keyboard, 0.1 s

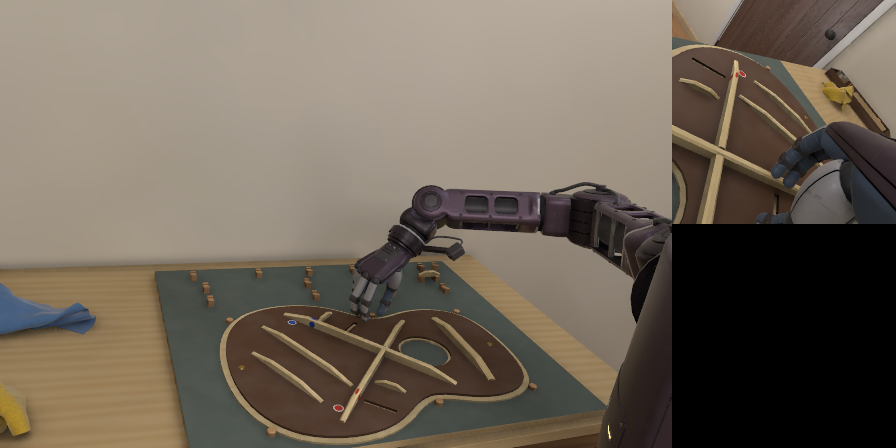R 125 493 915, -10 99 -3, -74 -9 -66, 30, tips 13 18 105, 20 60 106, 5 61 105, -8 34 55, -18 33 47. Base. Camera 558, 5 35 93, 99 -13 0

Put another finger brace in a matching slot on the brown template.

> d2 w8 e4 little 0 0 1
